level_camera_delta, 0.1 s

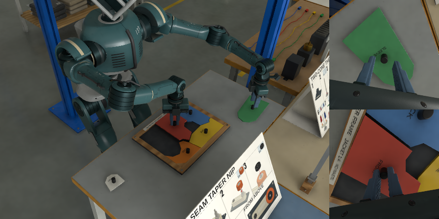R 61 1027 973, 1 100 -6, 100 0 6, 15. L 445 1023 1108, 0 100 0, 9 0 -100, 36. Base. Camera 1072, 1 70 72, 100 -2 0

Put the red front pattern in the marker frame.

R500504502500500499485 L500508500 B500500500
